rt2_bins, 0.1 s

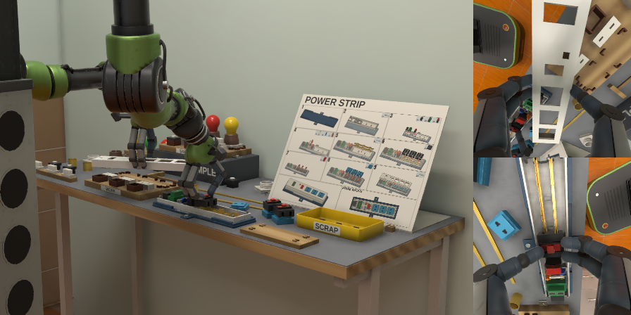R 494 -156 43, 2 -5 -100, -93 35 -4, 23, tips 0 -20 129, 12 20 130, -12 20 131. L 565 52 107, -1 0 -100, 99 16 -1, 51, tips 0 34 145, 12 -34 146, -12 -34 146. Base. Camera -957 -877 444, 90 40 -18, 40 -92 0

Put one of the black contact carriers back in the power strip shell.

0 128 128 126 126 128 129 238 128 128 128 128 128 128 128 128 128 128 128 128 128 128 128 181 128 128 128 128 128 128 128 128 128 128 128 128
